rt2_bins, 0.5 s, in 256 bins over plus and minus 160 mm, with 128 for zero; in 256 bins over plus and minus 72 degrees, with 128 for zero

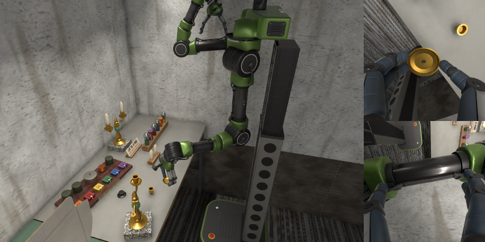R 269 -208 1615, 0 0 -100, 100 0 0, 126, tips 0 -75 146, 12 74 147, -12 74 147. L 381 373 969, 0 0 -100, 75 -67 0, 51, tips 0 34 145, 12 -34 146, -12 -34 146. Base. Camera 48 1271 1854, 24 -84 -49, -96 -27 -1

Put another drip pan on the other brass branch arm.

0 128 129 128 128 128 128 0 128 128 128 128 128 128 128 128 128 122 215 158 128 129 138 181 128 128 128 128 128 128 128 128 128 128 128 128
